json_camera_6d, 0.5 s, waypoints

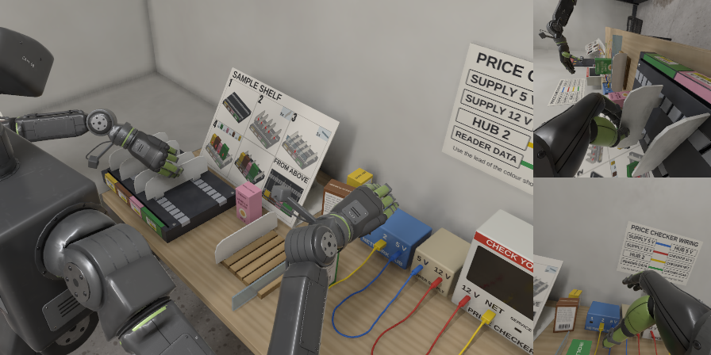R 173 62 950, 19 18 97, 75 -66 -2, 96, tips 15 -12 123, 21 106 124, 4 106 125, -13 107 122, -28 104 102. L -242 -21 1312, 58 29 76, -61 -47 64, 0, tips 15 -40 124, 24 -54 125, 6 -53 125, -11 -43 56, -22 -42 51. Base. Camera 887, 0 -80 -61
{"right": {"position": [0.173, 0.062, 0.950], "rotation": [-0.633, -0.730, 0.255, 0.751, -0.660, -0.025], "gripper": 0.096, "thumb": [0.015, -0.012, 0.123], "index": [0.021, 0.106, 0.124], "middle": [0.004, 0.106, 0.125], "ring": [-0.013, 0.107, 0.122], "little": [-0.028, 0.104, 0.102]}, "left": {"position": [-0.242, -0.021, 1.312], "rotation": [-0.542, 0.836, 0.092, -0.610, -0.466, 0.641], "gripper": 0.000, "thumb": [0.015, -0.040, 0.124], "index": [0.024, -0.054, 0.125], "middle": [0.006, -0.053, 0.125], "ring": [-0.011, -0.043, 0.056], "little": [-0.022, -0.042, 0.051]}, "base": [0.000, 0.000, 0.000]}

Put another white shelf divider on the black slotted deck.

{"right": {"position": [0.173, 0.062, 0.950], "rotation": [-0.634, -0.730, 0.255, 0.751, -0.660, -0.025], "gripper": 0.096, "thumb": [0.015, -0.012, 0.123], "index": [0.021, 0.106, 0.124], "middle": [0.004, 0.106, 0.125], "ring": [-0.013, 0.107, 0.122], "little": [-0.028, 0.104, 0.102]}, "left": {"position": [-0.243, -0.010, 1.320], "rotation": [-0.542, 0.835, 0.091, -0.610, -0.466, 0.642], "gripper": 0.000, "thumb": [0.016, -0.054, 0.119], "index": [0.022, -0.048, 0.123], "middle": [0.006, -0.047, 0.122], "ring": [-0.011, -0.043, 0.056], "little": [-0.022, -0.042, 0.051]}, "base": [0.000, 0.000, 0.000]}
